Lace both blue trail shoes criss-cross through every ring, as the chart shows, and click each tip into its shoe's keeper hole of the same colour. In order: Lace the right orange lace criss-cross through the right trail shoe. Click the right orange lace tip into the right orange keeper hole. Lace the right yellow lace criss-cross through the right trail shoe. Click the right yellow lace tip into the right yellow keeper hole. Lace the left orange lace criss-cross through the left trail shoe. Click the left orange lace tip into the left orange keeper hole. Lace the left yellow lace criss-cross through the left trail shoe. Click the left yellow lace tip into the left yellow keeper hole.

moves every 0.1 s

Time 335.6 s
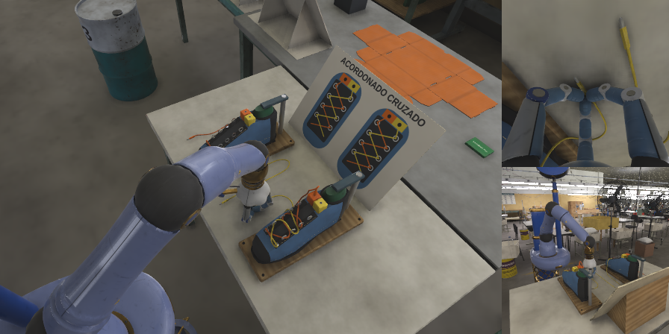C552 R506713378500600500537500593003t500489633i510505633m495503633e476603319

Rm505497500
Rt500503498i496499497m503498497
Rt500505497i493497496m505497495
Rt500507496i490496494m507496493
hold
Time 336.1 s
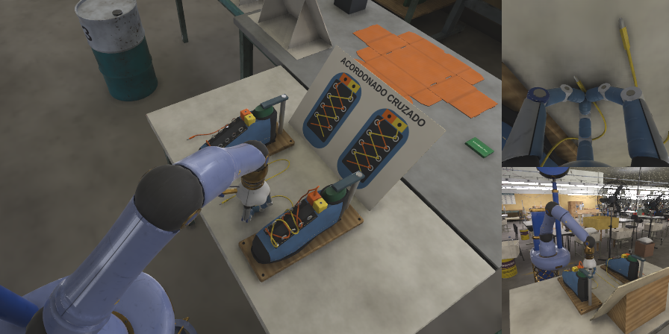C552 R506713378500600500537500593000t500491632i509504632m496502633e476603319

Rt500504498i492497496m507497495
Rt500503498i494498496m506497495
hold
R500499499
R500494499i494498497m505498496
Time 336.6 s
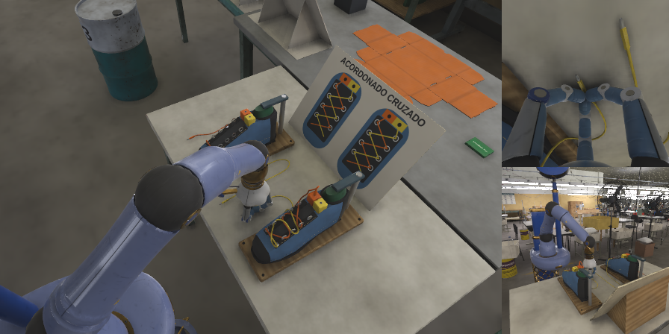C552 R506713378500600500537500593000t500491632i509504632m495502633e476603319

R500487500t500502499i496499498m504499497
R500480501t500501499
R500478500
R500485500
Rt500502499
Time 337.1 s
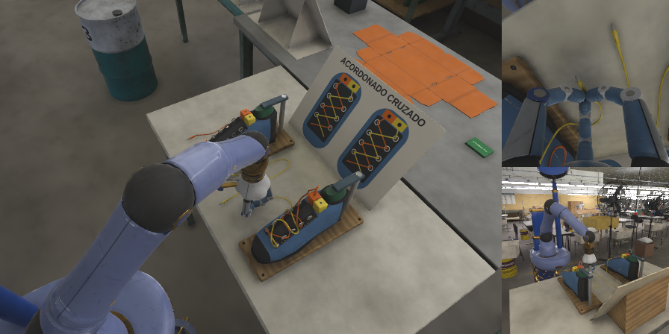C552 R506705378500600500537500593001t500490632i509504633m495502633e473600317

hold
hold
R501489498501494499500
R503477497503486498500
R505463495504479496500
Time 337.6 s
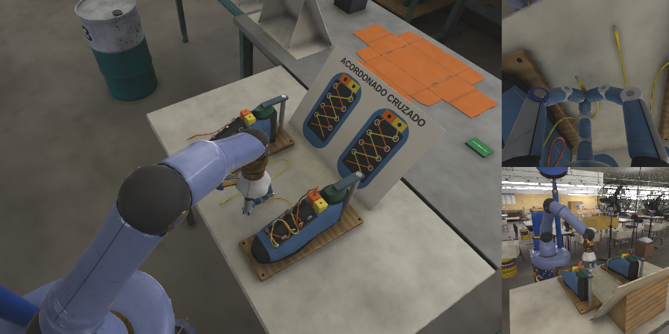C552 R507700377501600502528498596001t500490632i509504633m495502633e472597314

R506456494505474495500
R508452492505470493500
R511453489505468491500m505498497
R515456486505466489500
R519462483506465487500t500503498i495498497m506498496
